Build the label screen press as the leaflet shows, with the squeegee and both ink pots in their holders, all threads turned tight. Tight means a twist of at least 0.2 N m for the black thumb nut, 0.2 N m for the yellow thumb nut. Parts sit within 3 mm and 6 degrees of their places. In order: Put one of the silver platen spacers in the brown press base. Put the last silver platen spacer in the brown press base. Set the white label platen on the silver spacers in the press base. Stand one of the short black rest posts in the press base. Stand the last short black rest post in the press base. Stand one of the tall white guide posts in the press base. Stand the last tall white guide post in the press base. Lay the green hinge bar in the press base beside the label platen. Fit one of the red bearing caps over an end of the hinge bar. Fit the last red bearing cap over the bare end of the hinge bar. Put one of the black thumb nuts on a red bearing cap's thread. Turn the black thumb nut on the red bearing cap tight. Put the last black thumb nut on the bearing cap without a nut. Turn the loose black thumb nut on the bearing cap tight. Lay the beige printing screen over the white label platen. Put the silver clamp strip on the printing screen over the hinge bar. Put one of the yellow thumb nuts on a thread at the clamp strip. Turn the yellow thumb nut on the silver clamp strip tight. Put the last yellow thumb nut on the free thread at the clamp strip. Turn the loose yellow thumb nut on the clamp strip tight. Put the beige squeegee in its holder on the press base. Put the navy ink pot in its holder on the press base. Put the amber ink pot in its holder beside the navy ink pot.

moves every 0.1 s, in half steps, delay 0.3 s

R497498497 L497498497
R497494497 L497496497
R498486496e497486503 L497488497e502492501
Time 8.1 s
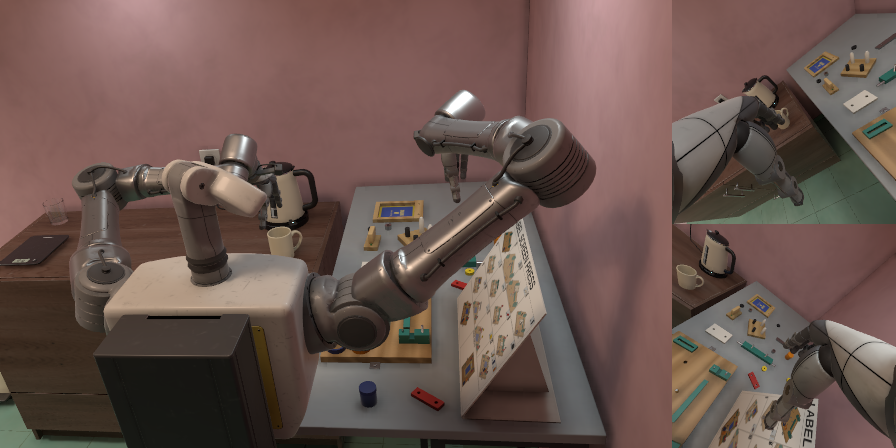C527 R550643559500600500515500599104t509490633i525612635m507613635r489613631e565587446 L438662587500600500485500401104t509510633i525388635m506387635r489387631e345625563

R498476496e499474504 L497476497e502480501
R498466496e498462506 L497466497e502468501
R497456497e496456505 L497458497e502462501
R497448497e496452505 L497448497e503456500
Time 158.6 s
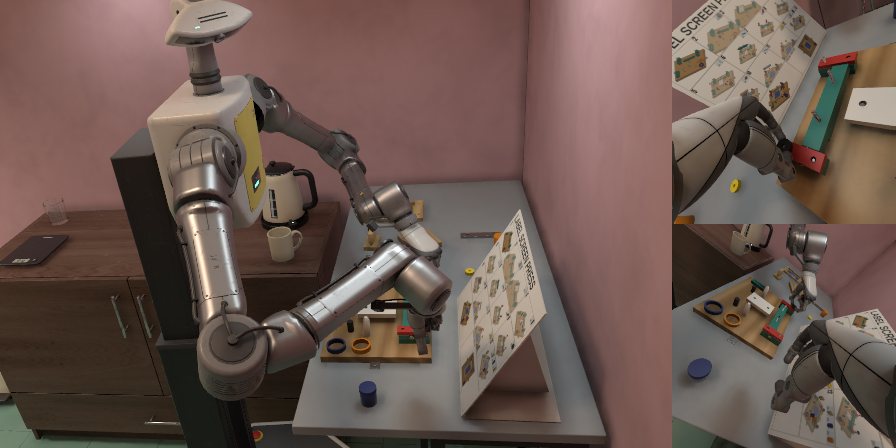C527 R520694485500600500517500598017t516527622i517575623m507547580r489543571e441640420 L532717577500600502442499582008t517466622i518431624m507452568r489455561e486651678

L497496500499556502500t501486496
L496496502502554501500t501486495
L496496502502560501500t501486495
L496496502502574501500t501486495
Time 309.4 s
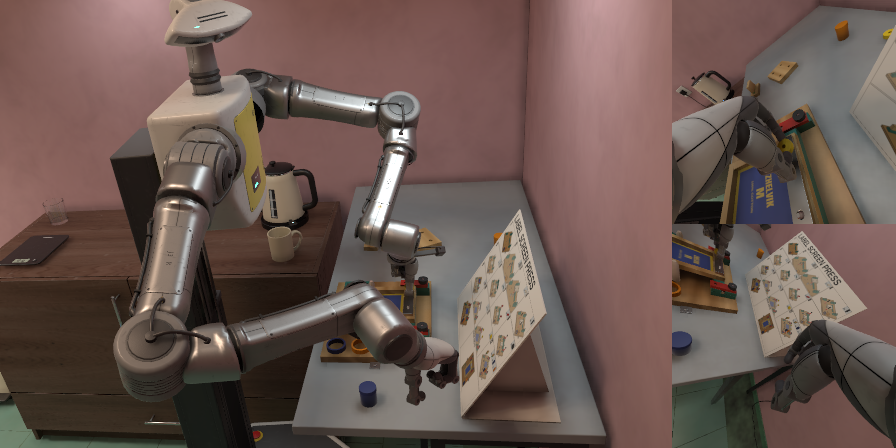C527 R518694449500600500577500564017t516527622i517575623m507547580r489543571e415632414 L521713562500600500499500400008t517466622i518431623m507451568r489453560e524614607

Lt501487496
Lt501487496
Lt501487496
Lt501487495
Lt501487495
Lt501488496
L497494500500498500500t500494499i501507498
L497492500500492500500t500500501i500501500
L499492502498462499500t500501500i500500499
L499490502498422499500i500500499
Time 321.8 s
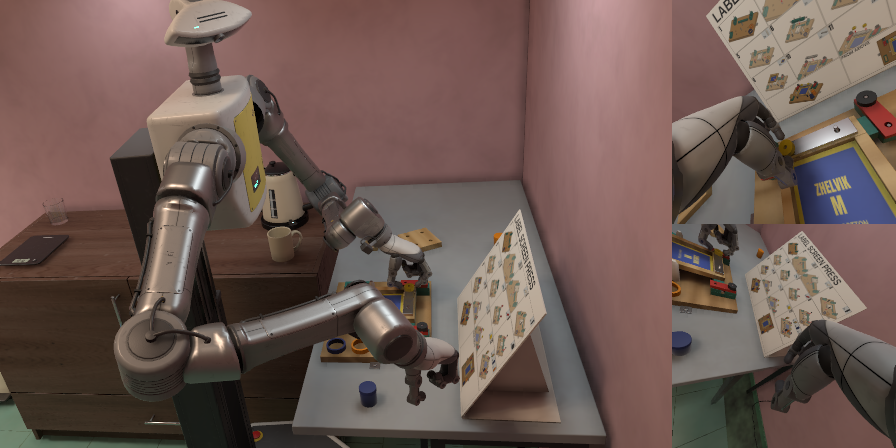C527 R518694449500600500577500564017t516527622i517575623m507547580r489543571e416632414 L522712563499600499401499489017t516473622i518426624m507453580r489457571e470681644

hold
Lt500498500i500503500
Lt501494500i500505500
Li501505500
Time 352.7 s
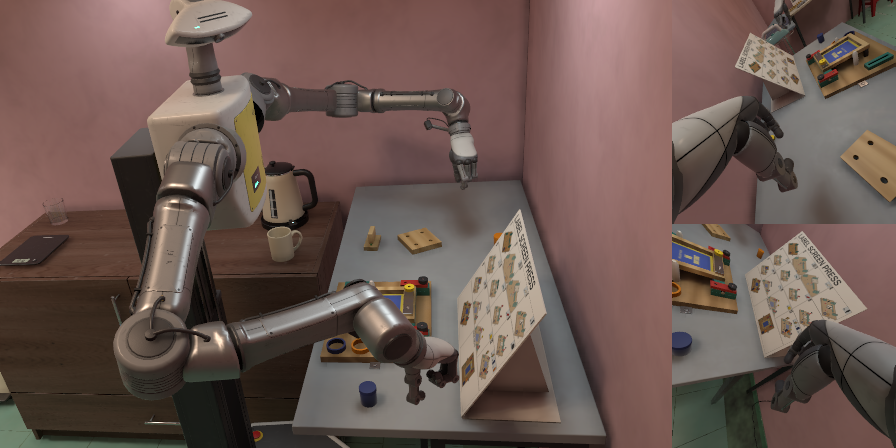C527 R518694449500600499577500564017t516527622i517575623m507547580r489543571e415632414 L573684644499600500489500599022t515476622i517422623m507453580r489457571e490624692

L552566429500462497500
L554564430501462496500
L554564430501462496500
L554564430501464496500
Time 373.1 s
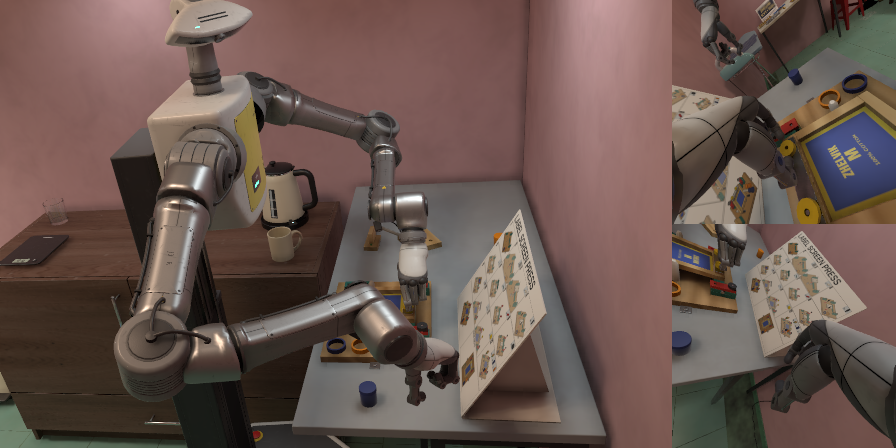C527 R518694449500600500577500564017t516527622i517575623m507547580r489543571e415632414 L519711543499600502502498600017t516473622i518426624m507453580r490457571e510640652

L491500498499382494500
L494502498501382496500e408588385
L494504498502384494500
L497506497504392495500e436542369
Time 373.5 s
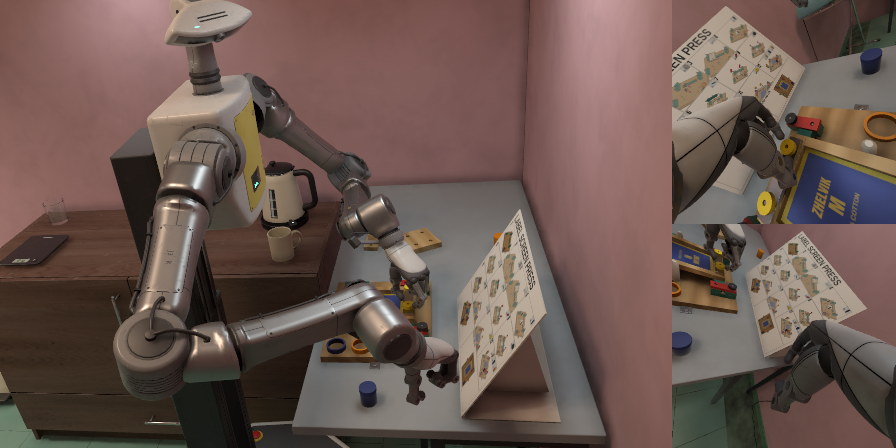C527 R518694449500600500577500564017t516527622i517575623m507547580r489543571e415632414 L519711544498600501428498569017t516473622i518426624m507453580r490457571e487669648

L496502499503432497500
L496498499
hold
L497498503501500498500
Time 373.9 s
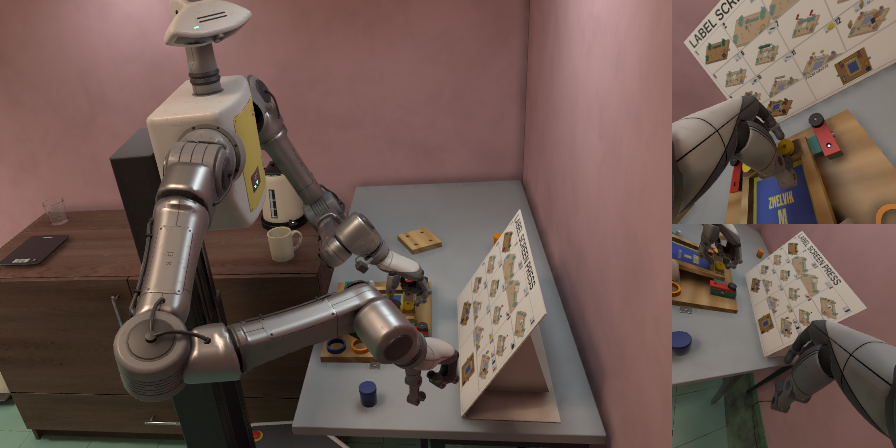C527 R518694449500600500577500564017t516527622i517575623m507547580r489543571e416632414 L519713543499600500400499491017t516473622i518426624m507453580r490457571e468684623

Lt500498500i500502500
Lt501494500i500505500
Li501508500
Lt501495500i500501500
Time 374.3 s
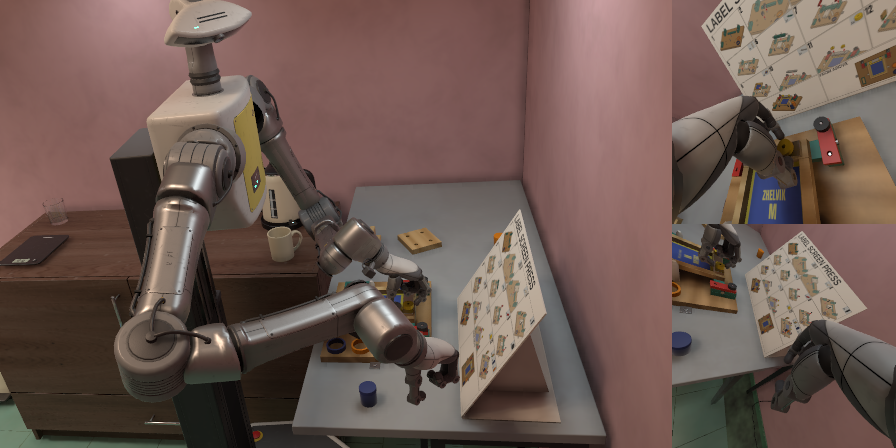C527 R518694449500600499577500564017t516527622i517575623m507547580r489543571e416632414 L518713543500600500402500480017t516473622i518426624m507453580r490457571e467685619

Lt501495500i500499500
Lt501495498i501506497m500500499r500500499
Lt501490496i502513495m500500497r500500497
Lt501493497i502511496m500500496
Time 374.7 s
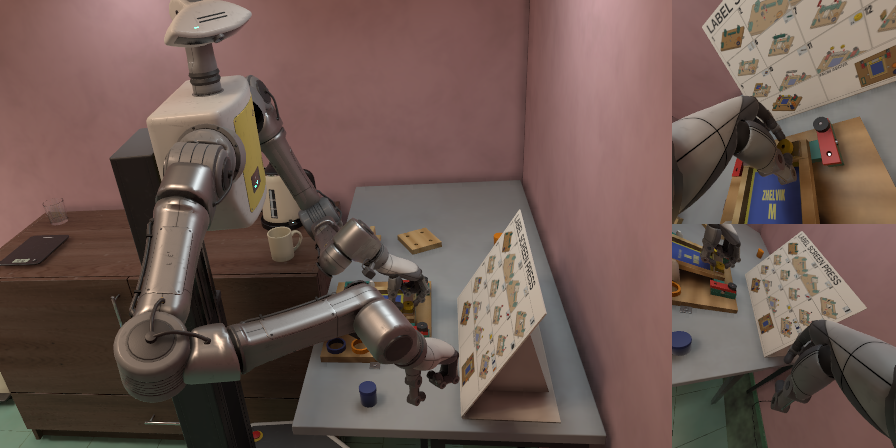C527 R518694449500600500577500564017t516527622i517575623m507547580r489543571e416632414 L518713543500600501402500480011t517468623i518429624m507453580r490457571e467685619

L499496502500504500500t500495498i501508497r500500497
L497496503500522500500t500495499i501507498m500500497r500500497
L497496503500546500500t500494499m500500497r500500497
L499496504500576500500t500493498i501508497m500500497r500500497e549470589
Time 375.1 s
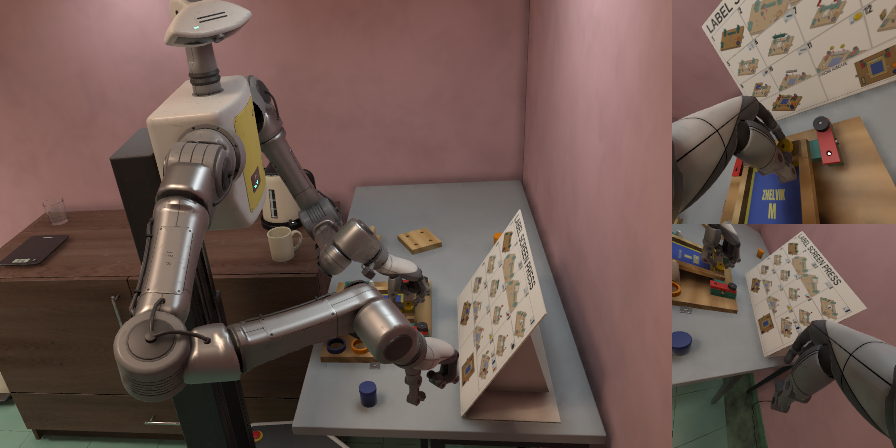C527 R518694449500600500577500564017t516527622i517575623m507547580r489543571e416632414 L518713543500600501402500480009t517466622i518430623m507453577r490457569e467685619

L499496507499602502500t501492497i502510496m500500497r500499497
L501496506499614502500t501491497i502511496m500500497r500499497e583428618
L501496506499616502500t500490497i502512495m500500497r500499497
L502496504497614503500t500489496i502514494m500500497
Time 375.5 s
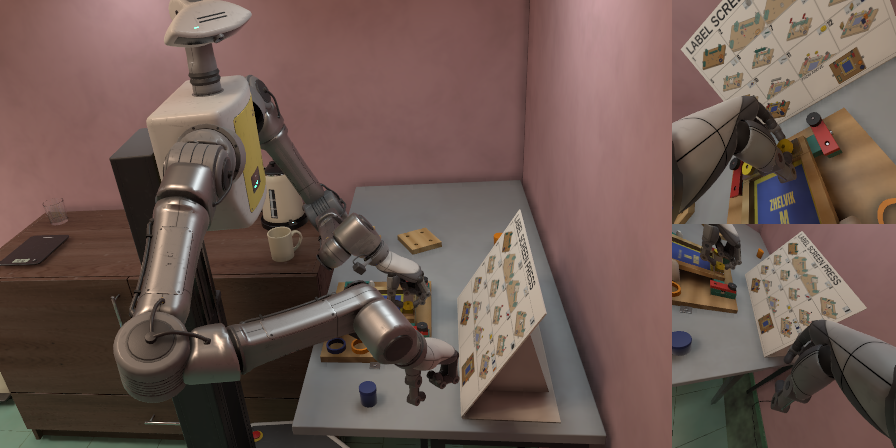C527 R518694449500600500577500564017t516527622i517575623m507547580r489543571e416632414 L518713543501600502401500514009t517466622i518430624m507453573r490457565e472682630

L503496503499612504500t501488496i503515494m500499498r499499499
L502496501499610504500t501487496m500499498r499498499
L502496501498604506500t501487496m500499499
L499494502498590506500t501487496
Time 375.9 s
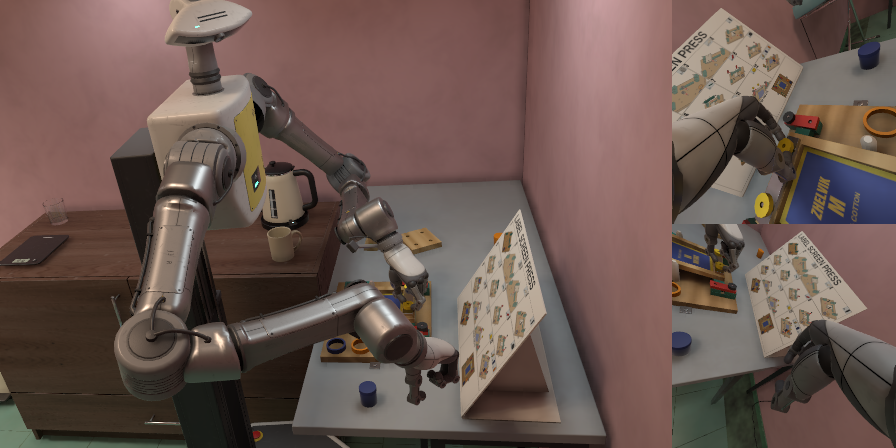C527 R518694449500600499577500564017t516527622i517575623m507547580r489543571e416632414 L519713544501600502446499584007t517465622i518430623m507453570r489455561e492664651

L497494500497576503500t501487496
L494496501499568502500t501487496
L494496501502566501500t501487496
L494496501503578503500t501487496
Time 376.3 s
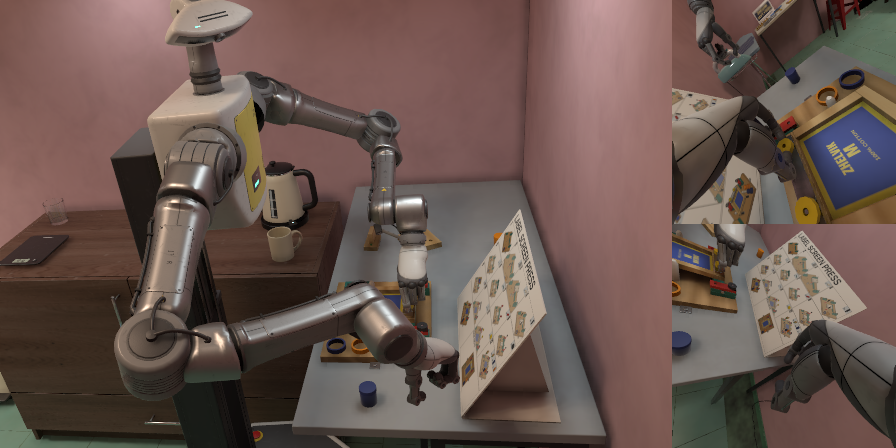C527 R519694449500600499577500564017t516527622i517575623m507547580r489543571e415632414 L519713543501600501520499598008t517465622i519431623m507452568r489453560e515633649

L494496501502592504500t500492497i501510496
L494496501500604503500t500493498i500508497
L496498502502612501500t500491497i501510496
L497498500502614501500t501489496i502511495e496500381
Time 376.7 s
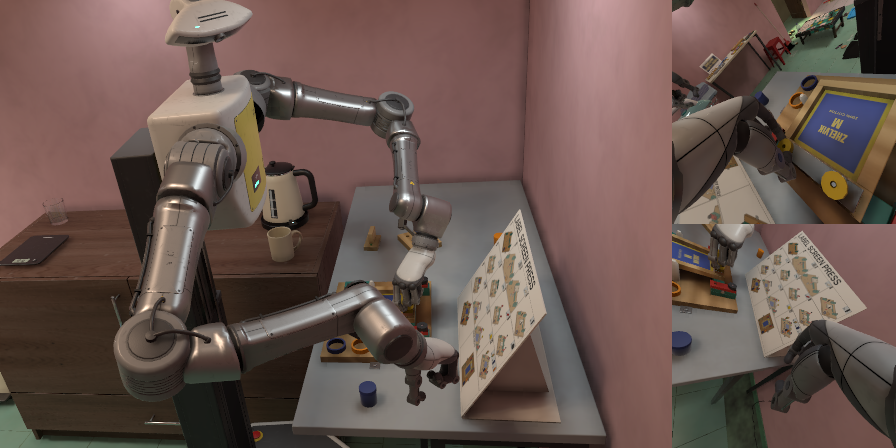C527 R518694449500600499577500564017t516527622i517575623m507547580r489543571e415632414 L519713543501600501567498574008t517466622i519431624m507452568r489453560e522622635

L497498500503614500500t501488496i502513494
L497498500503614500500t501486496i503514494e487488392
L499498502501616498500t501486496
L499496502501616498500t501487496e485484423
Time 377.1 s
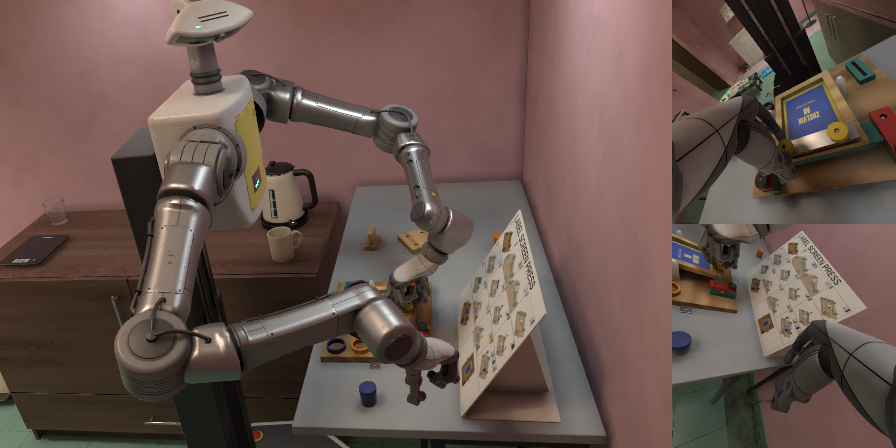C527 R518694449500600499577500564017t516527622i517575623m507547580r489543571e415632414 L519713543500600500600500502008t517466622i518431624m507452568r489453560e522624614

L497498503503614497500t501487496
L497498503503614497500t501487496e492474450
L497498503501606498500t501487496
L499498502501568498500t501487496
